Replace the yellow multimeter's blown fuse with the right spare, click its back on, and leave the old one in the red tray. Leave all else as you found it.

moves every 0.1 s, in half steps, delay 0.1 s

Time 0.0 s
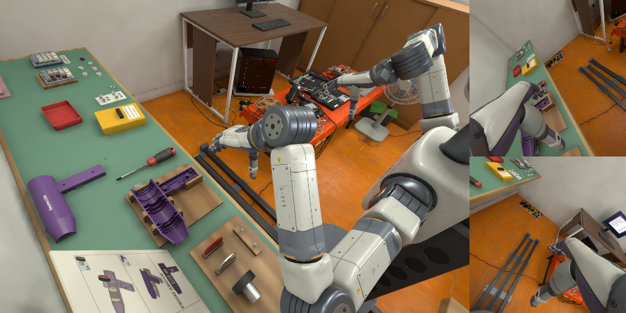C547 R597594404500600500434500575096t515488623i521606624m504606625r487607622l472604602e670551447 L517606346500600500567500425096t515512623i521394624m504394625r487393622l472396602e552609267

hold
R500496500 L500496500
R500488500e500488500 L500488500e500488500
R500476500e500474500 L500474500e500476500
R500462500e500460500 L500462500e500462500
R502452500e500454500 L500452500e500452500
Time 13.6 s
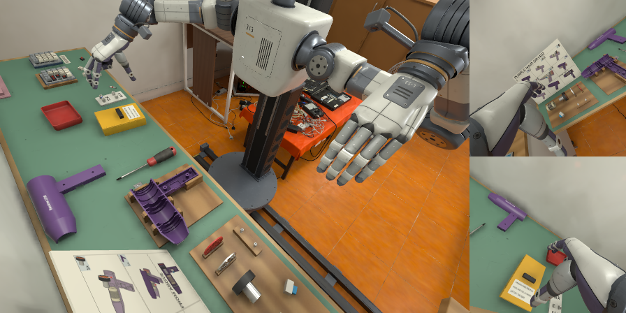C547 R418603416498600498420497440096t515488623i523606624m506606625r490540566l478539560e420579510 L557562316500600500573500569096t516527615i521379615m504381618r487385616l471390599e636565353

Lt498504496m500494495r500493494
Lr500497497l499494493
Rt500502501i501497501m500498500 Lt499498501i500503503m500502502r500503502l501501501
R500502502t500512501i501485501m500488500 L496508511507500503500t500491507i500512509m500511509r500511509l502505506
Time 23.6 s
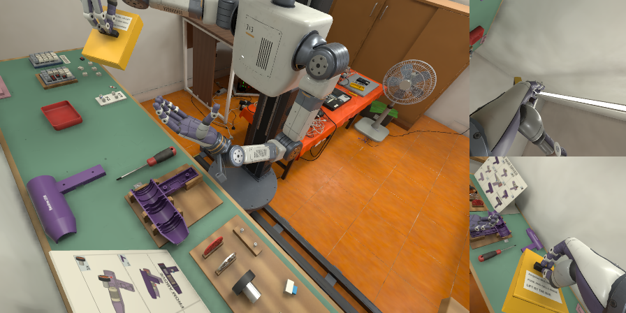C547 R430559406499600497467497406002t514541622i523556625m506560626r490543556l478542551e419559498 L483580363488401498599488496096t515524616i521382617m504382618r487381614l471385594e576651412

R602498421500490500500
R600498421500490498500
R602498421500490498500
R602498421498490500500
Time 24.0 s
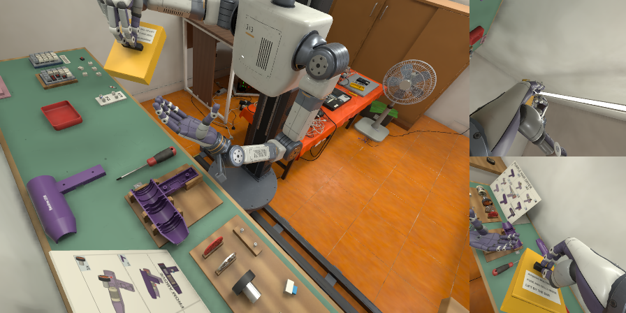C547 R449559391499600497474497404002t514540623i523556625m506559626r490543556l478542551e422556480 L483580363488401498599488496096t515524616i521382617m504382618r487381614l471385594e576651412

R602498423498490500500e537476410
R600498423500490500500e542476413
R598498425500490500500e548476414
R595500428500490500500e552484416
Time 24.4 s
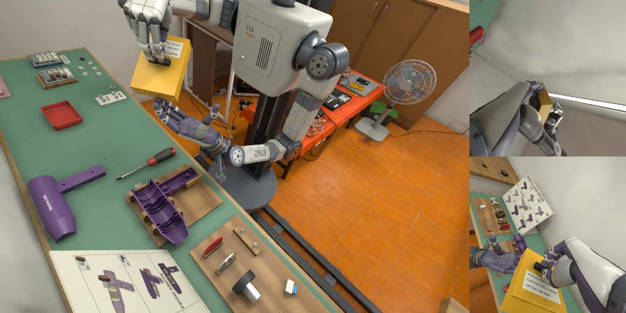C547 R468559376500600497480497402002t515541623i523556625m506559626r490543556l478542551e429552462 L483580363488401498599488497096t515524616i521382617m505382618r487381614l471385594e576651412

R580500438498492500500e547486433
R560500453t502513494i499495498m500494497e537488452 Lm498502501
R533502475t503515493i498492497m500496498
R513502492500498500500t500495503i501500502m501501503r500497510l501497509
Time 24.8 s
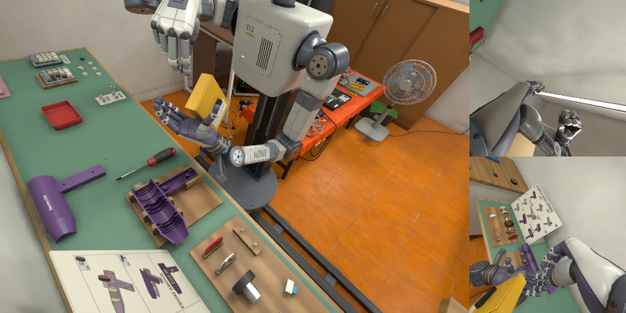C547 R483559365499600497485497401000t515546621i523552624m505552622r490543556l478542551e438549449 L483581363488401499599488497096t515524616i521382617m504382618r487381614l471385594e576651412

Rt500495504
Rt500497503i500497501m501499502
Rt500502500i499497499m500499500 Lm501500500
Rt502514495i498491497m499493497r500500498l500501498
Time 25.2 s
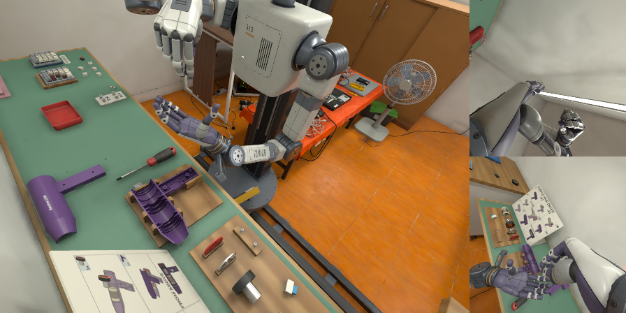C547 R483559364499600497485497401000t515542624i524552626m506553625r490540565l479538560e439549447 L483580363488401499599488496096t515524616i521382617m503382618r487381614l471385594e576651412

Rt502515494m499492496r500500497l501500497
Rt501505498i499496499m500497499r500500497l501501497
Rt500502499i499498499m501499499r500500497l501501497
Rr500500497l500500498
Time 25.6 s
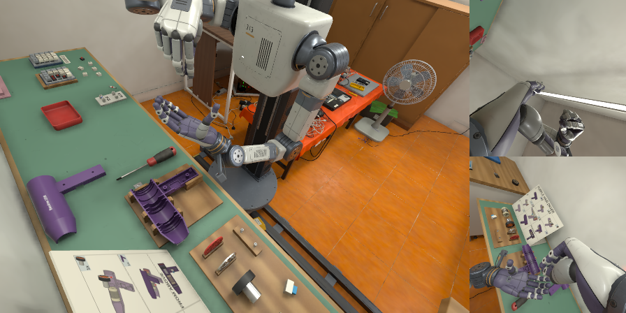C547 R483559364499600497485497401000t515544624i524551626m506551625r490541563l479539557e439549447 L483580363488401498599488496096t515524616i521382617m504382618r487381614l471385594e576651412

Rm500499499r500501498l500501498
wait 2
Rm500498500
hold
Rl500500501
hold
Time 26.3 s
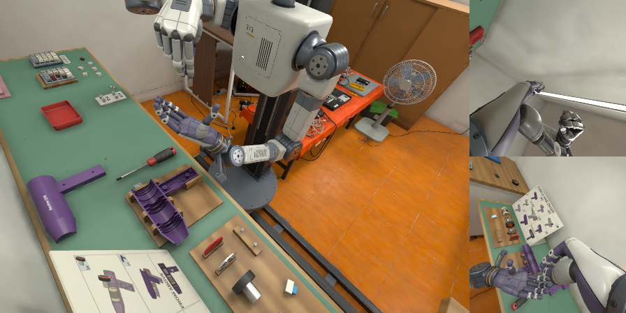C547 R483559364499600497485497401000t515543624i524551625m506551625r490541560l478540555e439549447 L483580363488401498599488496096t515524616i521382617m504382618r487381614l471385594e576651412

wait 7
Rt500503499m500499499
hold
hold
hold
hold
Rt500497501i501507502m500502500
Rt499477504i505530503m501519503r500498509l501500502
Rt499451500i502557496m501550500r498512539l501499523
Rt499436489i500567483m498566489r496553553l497523547
Rt499450485i498549480m497555483r497588533l492567539
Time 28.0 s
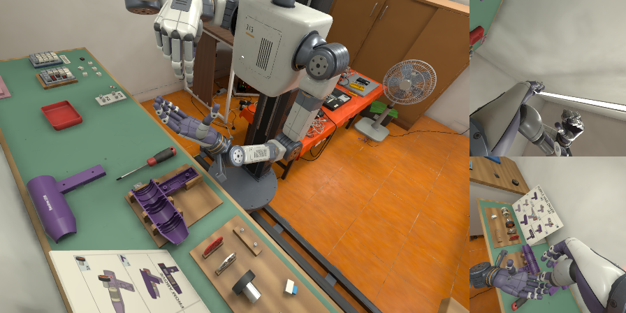C547 R483559364499600497485497401040t514521628i528580628m508572628r490539574l480539561e439549447 L483580363488401498599488496096t515524616i521382617m504382618r487381614l471385594e576651412

Rt499467483i495522486m497529485r499579504l487582507
Rt501483488i495507493l493558486
Ri496504496m499506495r501512493l499523485
Rl502507493
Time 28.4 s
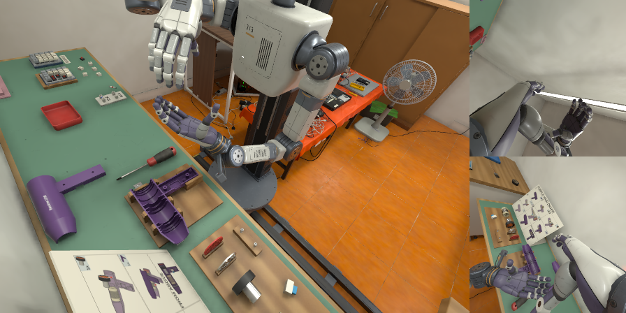C547 R483559364499600497485497401096t514467610i523627609m504626611r487628606l468616593e439549447 L483580363488401498599488496096t515524616i521382617m504382618r487381614l471385594e576651412

Rt501499498r500501500l501505494 B500500502
B500499507
B500498515
B500496523
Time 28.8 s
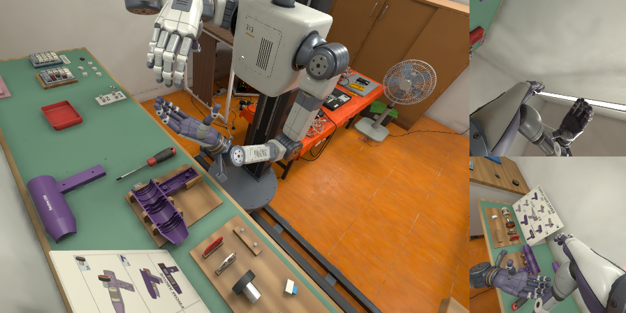C547 R484559364499600497486497401096t515464606i521630607m504630608r487631604l469625584e439549447 L484580362488401498599488497096t515524616i521382617m504382618r487381614l471385594e576651412

B500495530
B500494537
B499494544
B499493550
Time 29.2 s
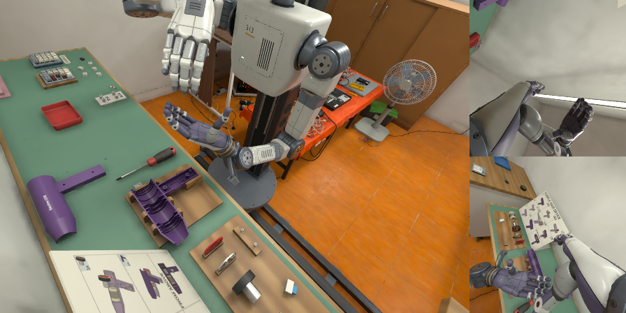C547 R492559360500600497494497400096t515464606i521630607m504630608r487631604l469625583e440549439 L491580358488401497599488505096t515524616i521382617m504382618r487381614l471385594e580651415

B499492556
B499490562
B498489567
B497489571
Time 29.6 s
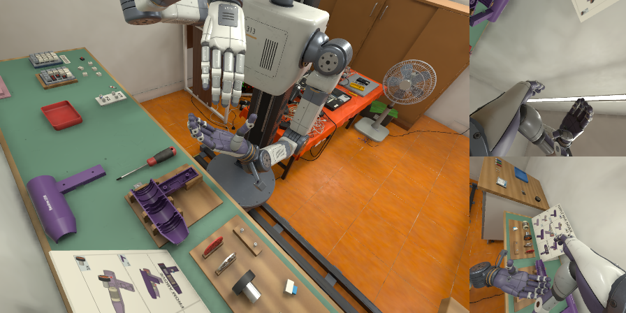C547 R508559354500600497510497401096t515464606i521630607m504630608r487631604l469625583e445549424 L508580352489401496597488521096t515524616i521382617m504382618r487381614l471385594e586651422

B496489575
B495488580
B495487583
B494487586
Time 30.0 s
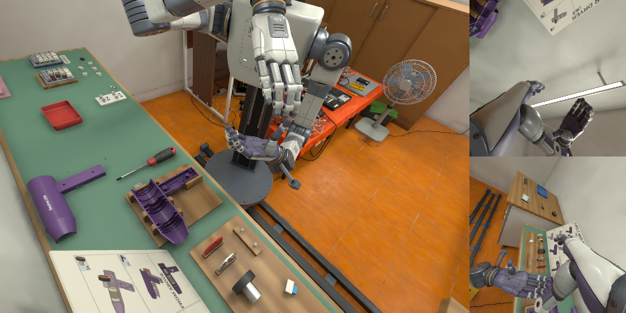C547 R531559351501600497531497405096t515464606i521630607m504630608r487631604l469625583e454549406 L531580350490401493591488541096t515524616i521382617m504382618r487381614l471385594e593651434

B493488588
B492488590
B491488590
B490489589
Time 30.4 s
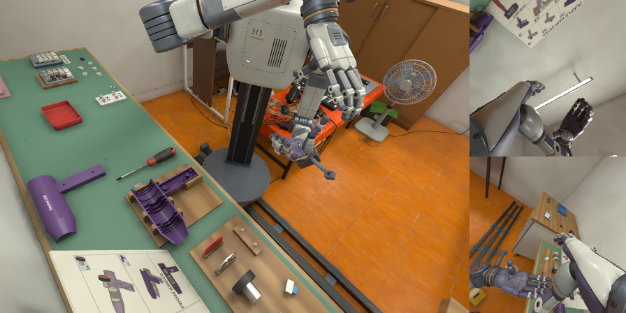C547 R559559355501600498553497415096t515464606i521630607m504630608r487631604l469625583e471549389 L560580354492401491578488562096t515524616i521382617m504382618r487381614l471385594e598651451

B490490589
B490491589
B490493585
B491494583
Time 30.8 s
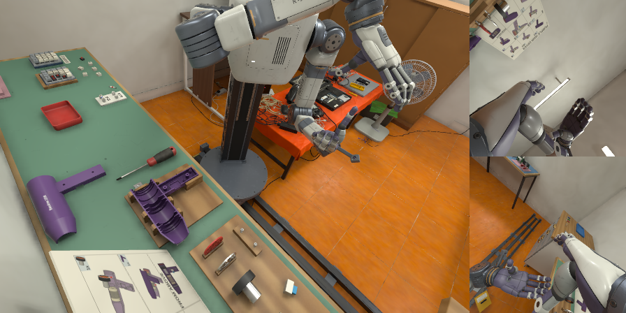C547 R587559368502600498573497432096t515464606i521630607m504630608r487631604l469625583e493549378 L588580366494401489559488580096t515524616i521382617m504382618r487381614l471385594e601651470

B491494581
B491495577
B491496573
B492497568
